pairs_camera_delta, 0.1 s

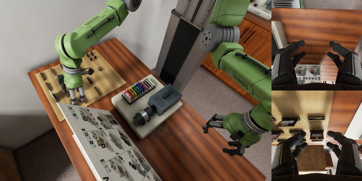R -288 23 609, -31 67 68, 63 68 -38, 58, tips 19 -37 147, 18 37 147, -18 37 146, -18 -37 146. L 300 169 483, -8 54 84, 62 68 -38, 67, tips 18 41 146, 18 -41 146, -18 -41 146, -18 41 146. Base. Camera 623, 8 -54 -83

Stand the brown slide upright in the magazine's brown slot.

R: position x=+0 y=+8 z=+10 grip=+1 index index_x=+0 index_y=+0 index_z=+0 middle middle_x=+0 middle_y=+0 middle_z=+0 ring ring_x=+0 ring_y=+0 ring_z=+0 | L: position x=+0 y=+0 z=+0 grip=+1 thumb thumb_x=+0 thumb_y=+0 thumb_z=+0 index index_x=+0 index_y=-1 index_z=+0 middle middle_x=+0 middle_y=-1 middle_z=+0 ring ring_x=+0 ring_y=+0 ring_z=+0 | base forward=+0 left=+0 turn_left=+0.0
